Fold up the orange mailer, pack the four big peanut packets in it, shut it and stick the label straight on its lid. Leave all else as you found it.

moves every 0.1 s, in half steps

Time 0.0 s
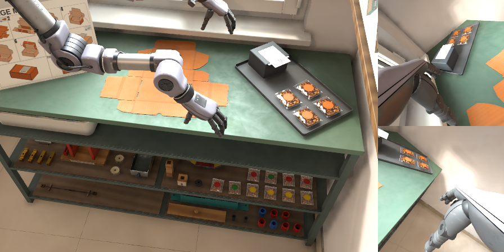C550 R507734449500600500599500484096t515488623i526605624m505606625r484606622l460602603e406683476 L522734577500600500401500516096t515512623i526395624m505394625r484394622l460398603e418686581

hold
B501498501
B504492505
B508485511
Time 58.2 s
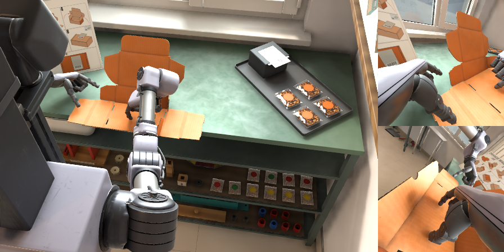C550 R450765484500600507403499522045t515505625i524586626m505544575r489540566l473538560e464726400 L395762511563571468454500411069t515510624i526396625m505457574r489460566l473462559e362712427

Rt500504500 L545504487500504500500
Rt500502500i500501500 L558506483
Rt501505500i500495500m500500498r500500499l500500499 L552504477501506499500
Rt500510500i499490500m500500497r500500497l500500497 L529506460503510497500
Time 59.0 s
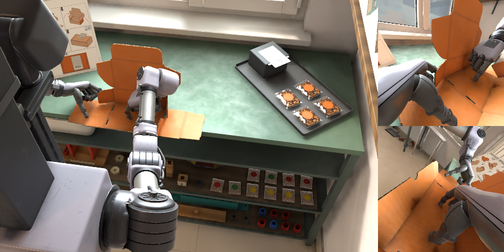C550 R450765484500600507403499522046t515504624i524585626m505544570r489540562l473538556e464726400 L406763497561571465444507418072t515512623i526393624m505457574r489460566l473462559e364730415

Rt500504500i500499500r500501498l500501499 L495506453503506497500
Rr500501500 L495506453503506497500i500503501
Rt500505500i500498500m500500501 L495506456502506496500
Rt500504501i500498501 L495506456502504496500i499504501
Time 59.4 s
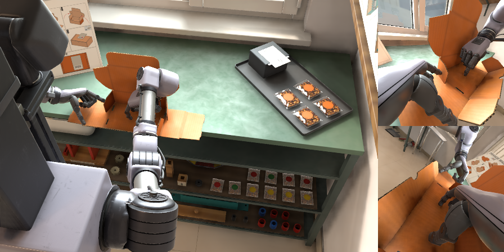C550 R450765484500600507402499522046t515503624i524586625m505544569r489541561l473539556e464726400 L405764489561570465441511420071t515512623i526396625m505457574r489460566l473462559e361738407

Ri500499501r500500501l500500501 L499504460503496497500i500502501
Rt500503501m500500501 L503504468501484499500
Rm500500502r500499502 L507504472500472500500i500498499
Rt500505500i500499500 L511504477499464499500i500498499
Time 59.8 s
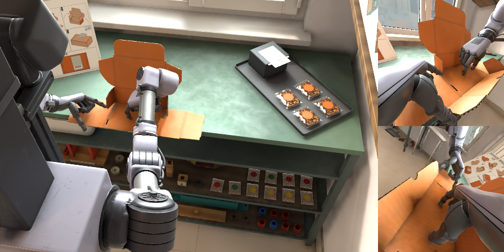C550 R450765484500600507403499522046t515503624i524585626m505544571r489541563l473539556e464726400 L406764484566571476455512412071t515513623i526397625m505457574r489460566l473462559e359746396

Rt501507500i500497500m500500499r500499500 L514502482499464499500
Ri500496500r500501498l500500499 L513500494497470500500i500498500
Rt501507501i500498501m500500497 L517498509493476501500t505497502
Rt501507501i500500501m500500499 L519498521490482501500t508495503i500499500
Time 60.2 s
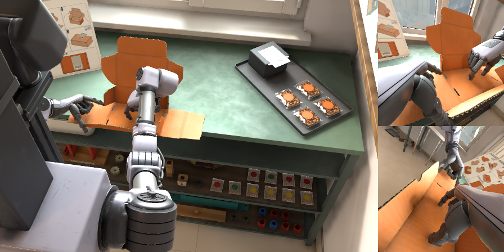C550 R449765484500600507402498522047t514501624i524583625m505544569r488541561l473539556e464726400 L407763486569571487473509404079t507520619i526395625m505457574r489460566l473462559e363751388

Rt501506501i500501501 L521498527487486501500t511491504
Rm500500501r500499501l500500501 L524502527487488501500t513488505
Ri500502500m500500502 L519500521491490502500t507493503
Rt501503500m500500502r500499502 L516498515494492503500
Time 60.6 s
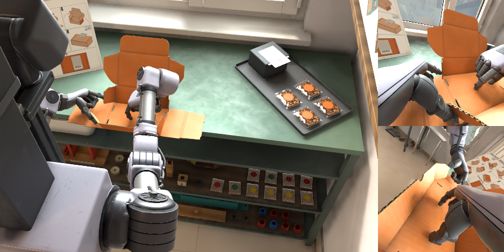C550 R450765484500600507402499522046t514504624i524585625m505544570r489540562l473538556e464726400 L411762492570570486480501402070t519510624i526395625m505457574r489460566l473462559e369748394

Rt501504500i500499500 L521498505
Rt501504500 L527500497499498501500t501497501
Ri500501501l500499501 L533502492t500498500
Rt501504501m500500501 L536504489t499500500
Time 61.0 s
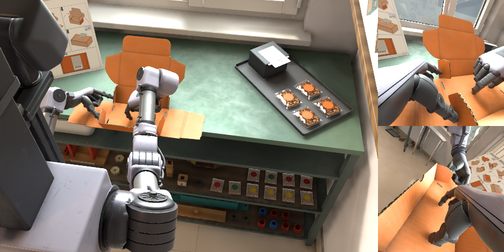C550 R450765484500600507402498522047t514502624i524585625m505544571r489540563l473538557e464726400 L416762492570571487481500402067t519508624i526395625m505457574r489460566l473462559e374747395

Rr500500501 L540504488t498501499
L543506485t498502499
Rm500500501l500500501 L545506487
L545506487t500502499i500501500
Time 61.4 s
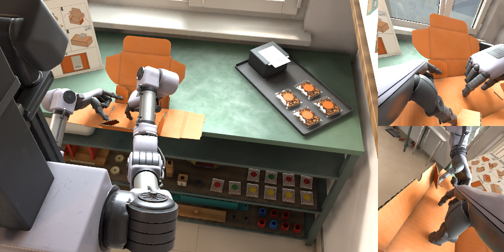C550 R450765484500600507402499522046t514503624i524585625m505544572r489540564l473538558e464726400 L425762491570570487481500402069t516510623i526395625m505457574r489460566l473462559e382747393

Rt501503500 L532504488t500502499
L515504489
Ri500501500r500500501 L483502496t500501500
L445496501500504503500t500498500
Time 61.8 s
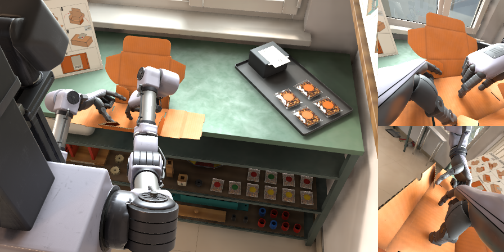C550 R450765484500600507402499522046t514504624i524586625m505544572r489540565l473538558e464726400 L425762490569571486481500402069t516510623i526396625m505457574r489460566l473462559e384747393

L416490505t500497501i500499500
L409490507500504503500t500498500i500499499
L435494502t499502500i500499500
L468498497500502500500t499504500
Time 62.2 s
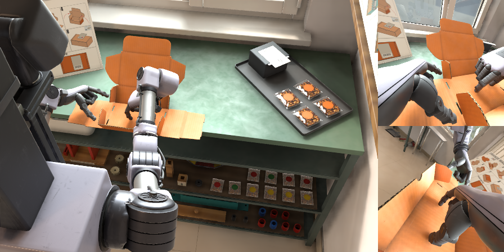C550 R450765484500600507402499522047t514503624i524585625m505544572r489540565l473538558e464726400 L409760493568572485478500402069t516510623i526394624m505457574r489460566l473462559e370746396

L493500495
hold
Li500501500
hold
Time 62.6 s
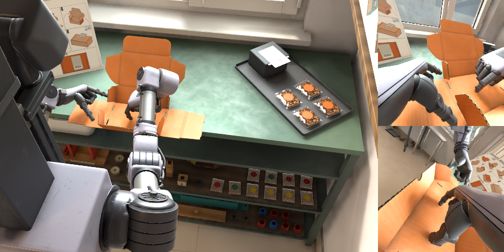C550 R450765484500600507402499522047t514503624i524585625m505544572r489540565l473538558e464726400 L409759493568572485478500403071t515512623i526395625m505457574r489460566l473462559e369746397

L499504493
L498506491
L498506489
hold
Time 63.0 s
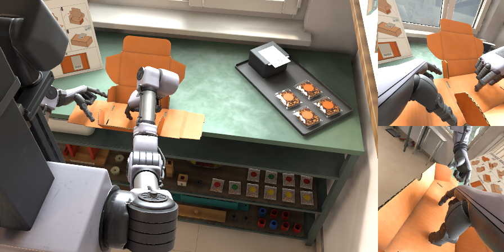C550 R450765484500600507402499522047t514503624i524585625m505544572r489540565l473538558e464726400 L409760492568572485478501403071t515512623i526395624m505457574r489460566l473462559e369747396

hold
L497504494
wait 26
Lt500503499i501495499m500499505r500500501
Lt500512495i502485493m500487524r500499513l500501507
Lt500520489i502479487m500452539r499475540l499493529
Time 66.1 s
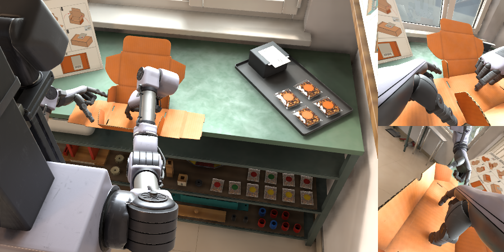C550 R450765484500600507402499522047t514503624i524586625m505544572r489540565l473538558e464726400 L409760492568572485478500403078t515515622i526390622m505455582r489461569l473463561e369747396

Lt500522485i503478482m500427529r494429543l492458545
Lm500429509r492411522l483417520
Lm500456494r494436500l484423497
Lm500479493r497468488
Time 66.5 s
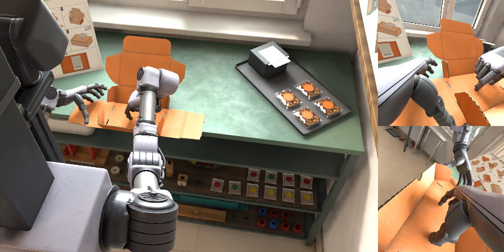C550 R450765484500600507402499522046t514503624i524586625m505544572r489540565l473538558e464726400 L409760492568572485478500403096t515537608i529369605m505377610r482378609l459390597e369747396

Lm500490495r499489493
L501504499499500501500l499494492
L512514522498492513500
L525522542496488522500
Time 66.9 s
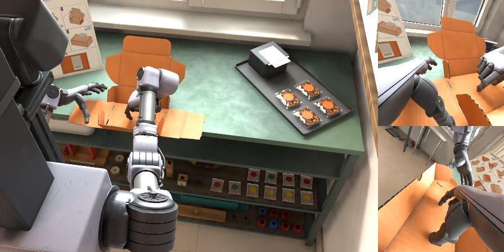C550 R450765484500600507402499522047t514503624i524585625m505544572r489540565l473538558e464726400 L410761495565574486480499402096t515537607i529368604m505367605r481367602l455376583e372745398

L534518534498504518500
L532510514501522510500l500499500
L520506495501526501500
L512502484500520497500
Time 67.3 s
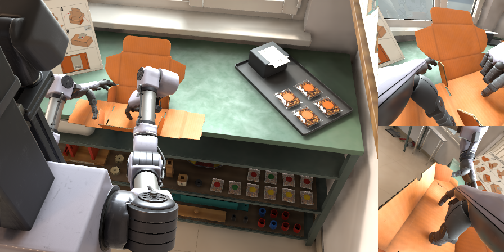C550 R450765484500600507402499522046t514503624i524586625m505544572r489540565l473538558e464726400 L416764499557579479470497405096t515537607i529368605m505367605r481367602l455375581e378739406

L506500473500512492500
L502498466501504486500
L501500462501502483500
L499502460499502484500i500501501
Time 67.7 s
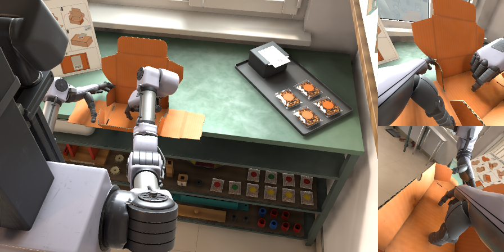C550 R450765484500600507402499522047t514503624i524585625m505544572r489540565l473538558e464726400 L417762494564574477465501406096t515537607i529367603m505367605r481367602l455375581e374742402

L500504465501496489500
L506504468500488492500i500502502
L513504472500480494500
L515504481500478497500
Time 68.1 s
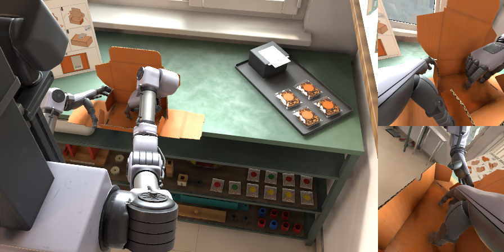C550 R450765484500600507402499522047t514503624i524585625m505544572r489540565l473538558e464726400 L418762489570570484474504403096t515537607i529366603m505367605r481367602l455375581e375748393

L511504488499486499500
Li500503503
hold
L499504493499500501500t501501500i500503503
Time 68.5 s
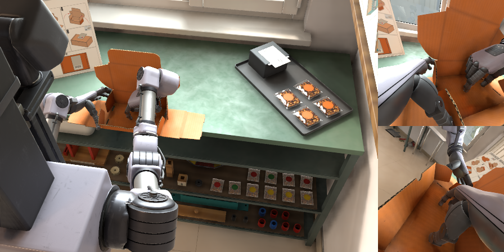C550 R450765484500600507402499522047t514503624i524585625m505544572r489540565l473538558e464726400 L420762488572569489481504402096t514538607i529367604m505367605r481367602l455375581e377750390

Li500503502
Li500503502
Lt501501499i500503502
Li500503502m500500501r500501501l500500501
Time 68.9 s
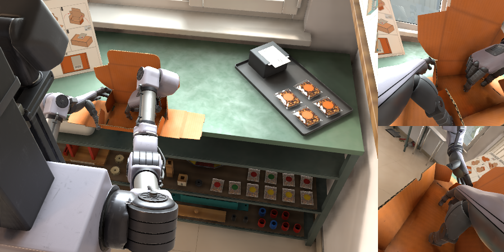C550 R450765484500600507402499522047t514503624i524585625m505544572r489540565l473538558e464726400 L420762488571569488481503402096t515537607i529368605m505367605r481367602l455375581e377750390

Lt500498501i500501501m500504504r500504504l501503504
L500500494496500501500t500494504m500507507r501508507l501506508
L500498494494498503500t500492508m500510509r501510509l502508509
L499498496494498503500t501488510m500511509r501511509l502508508
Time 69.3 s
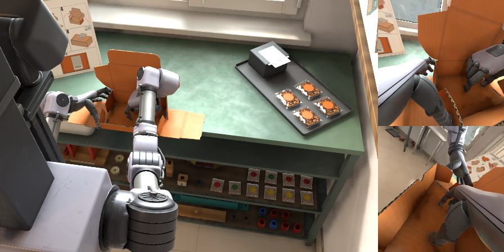C550 R450765484500600507402499522047t514503624i524585625m505544572r489540565l473538558e464726400 L419762488571570487481501402096t513534611i529368605m505375613r482376610l457382591e378749391

L500496494494500503500t501489508m500512508r501511508l502509508
L500496494494498503500t502487507m500501500r501511508l502510508
L502498493496498501500t502488506r501506504l502509507
L502498493496498501500r501505503l501504503
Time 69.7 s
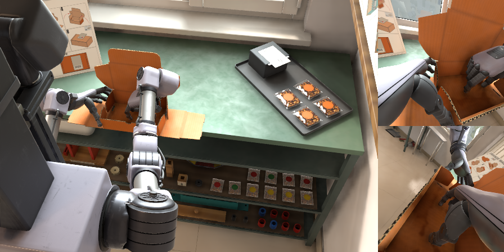C550 R450765484500600507402499522047t514503624i524585625m505544572r489540565l473538558e464726400 L419760488570570485482498402096t512524617i529368605m505377615r483387618l459392599e378748392

L500498494493498501500r500504502l501504503
L502498496493498501500t503496503i500501501m500501500r500501500l500499500
Lt504503499i500504503m500502501r499490493l498493494
L502500496497498500500
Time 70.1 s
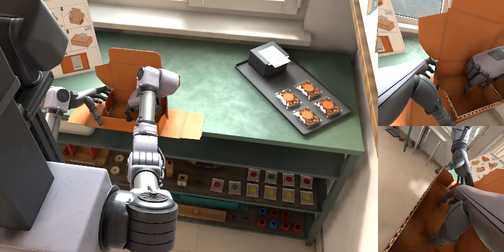C550 R450765484500600507402499522047t514503624i524585625m505544572r489540565l473538558e464726400 L419760489569570484482495402096t513522618i529369606m505378615r483384616l458389597e378748393

L500500494t503502499i500505503m500502501r499492495
Lt500496502i500505503m500503502r500499500l500499500
Lt499493503i500504503m500503502r500502501
Lt499492504i500503503
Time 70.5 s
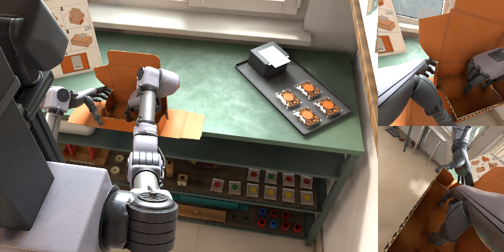C550 R450765484500600507402499522047t514503624i524585625m505544572r489540565l473538558e464726400 L419759489569570484483494402096t513522618i528372608m505380617r483381614l458386594e379748393

Lt500492503i501503502m500503501
Lt500492503i501503502
Li501503502m500503501
Lt499492503i501503502m500504501r500500501l500501501
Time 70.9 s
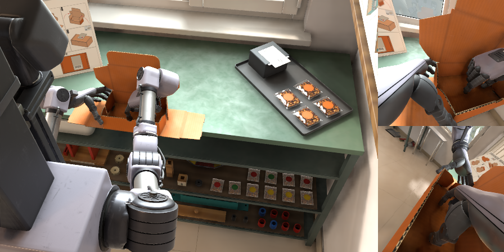C550 R450765484500600507402499522047t514503624i524585625m505544572r489540565l473538558e464726400 L419759489569570484483494402096t513519620i528373609m505381617r483382614l458386595e379748393

Lt500499500i500498498m500495499r500503503
Lt500501500i501494496m500492497l501504503
Li500500501r500503503
Lt500499500m500493497r500504503
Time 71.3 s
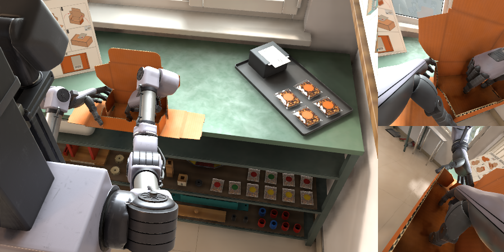C550 R450765484500600507402499522047t514503624i524585625m505544572r489540565l473538558e464726400 L419759489569570484483494402096t512521619i529369607m505374614r483385617l459390598e379748393

Li500503503m500498500r500504503
Li500503503m500500502r501506503l500501501
Lm500501502r501507503
hold
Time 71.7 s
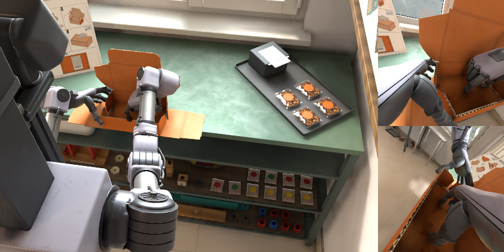C550 R450765484500600507402499522047t514503624i524585625m505544572r489540565l473538558e464726400 L419759489569570484483494402096t512520618i529370608m505373616r484392621l459391599e379748393

hold
hold
L500506494
L500510494500500503500
L500512494498500504500
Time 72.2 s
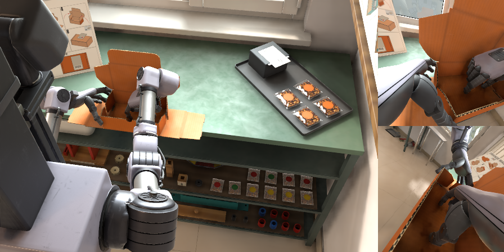C550 R450765484500600507402499522047t514503624i524585625m505544572r489540565l473538558e464726400 L419760489569571485483495402096t513521618i529371609m505373616r484394622l459391599e379748393

L500516494496502501500i500500501m500497500l500499499
L499520493494502500500i500501501r500498499
L500526492493500501500r500496499
Li500501501m500497499r499494498
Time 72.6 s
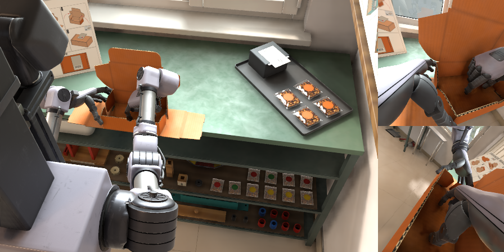C550 R450765484500600507402499522047t514503624i524585625m505544572r489540565l473538558e464726400 L419760489569571485483495402096t513522618i529370609m505370616r484396622l459391598e379747393

Lm500497499l500501501
Lm500497499
hold
hold
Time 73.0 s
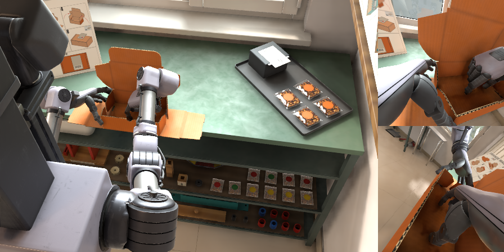C550 R450765484500600507402499522047t514503624i524585625m505544572r489540565l473538558e464726400 L419760489568571485483496402096t513522618i529369609m505366615r484397622l459391599e379748393

L499524484
hold
L498524486
Li500501500m500499499r500500501l500499499
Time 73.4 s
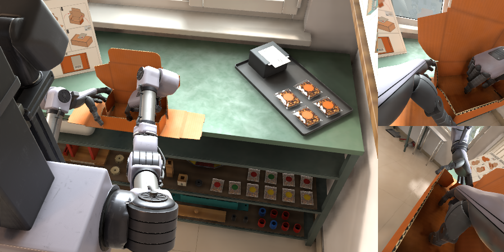C550 R450765484500600506402499522047t514503624i524585625m505544572r489540565l473538558e464726400 L419760489569571485483496402096t513521618i529369608m505366615r484395621l459391599e379748393

Lr500502502
L499524487r500503502
Li500502501
R502530487 Li500502502r500501501l500501501
R502524490 Li500503502r500500501
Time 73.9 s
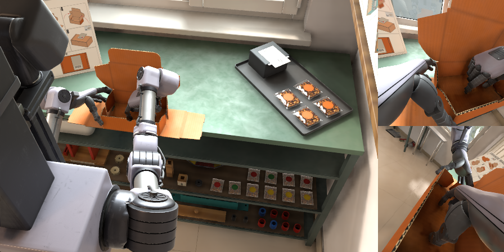C550 R450765484500600506402499522047t514503624i524585625m505544572r489540565l473538558e464726400 L419760489568572486483496401096t513521618i529370608m505365614r484396622l459391598e379748393

R502518493
R502512496
R503506497m500500501
R503496500
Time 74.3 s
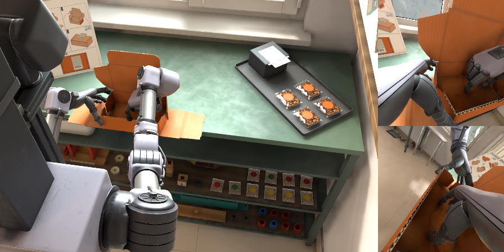C550 R450765484500600505402499521046t515504624i524586625m505544573r489540565l473538558e465725401 L419760489568572486483496401096t513521618i529371609m505365614r484394622l459392599e379748393

R501476501
R503454497500502500500i500501500m500500501r500500501l500500501 Li500499500r500499499l500499499
R513438491497508508500 Li500500501r500498498
R528432483495514518500 Lr500497498
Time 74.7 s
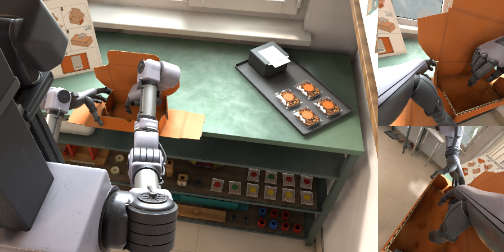C550 R451755484498600505403497524045t515506624i524587625m505544574r489540566l473538559e465724402 L419760489568571485483496402096t513520618i529369608m505365614r484394621l459391598e379748393

R539434478494520524500
R544438474494524527500 Li500503503r500499500
R544456468499528525500 Li500504503
R546476461506530522500
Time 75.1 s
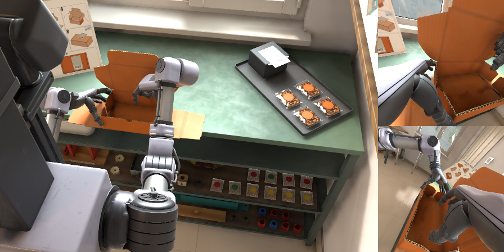C550 R459742479481598506411480541045t515506624i524587625m505544574r489540566l473538559e475730397 L419760489569571485483496402096t512521618i529369609m505365614r484393621l459391598e379748393

R545500454512530516500
R542516451515532514500
R542522451518534514500
R541526450519532512500
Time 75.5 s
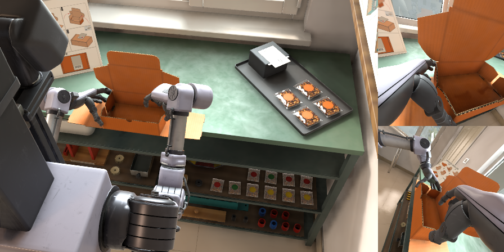C550 R469743470474594523426466558045t515506624i524587625m505544574r489540566l473538559e481746381 L419760488569571485483496402096t512520618i529370609m505365614r484393620l459391598e379748393

R539528451518532511500
R539530454516532512500
R541532453518532511500
R539534451518532511500
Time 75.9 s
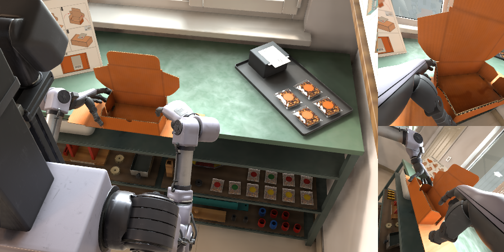C550 R477748461475587541444452568045t515506624i524587625m505544574r489540566l473538559e486756358 L419760488569571485483496402096t512520618i529370609m505365614r484393621l459391598e379748393

R539538451518532511500
R539540454518532511500
R539542454518532511500
R538544452518532511500
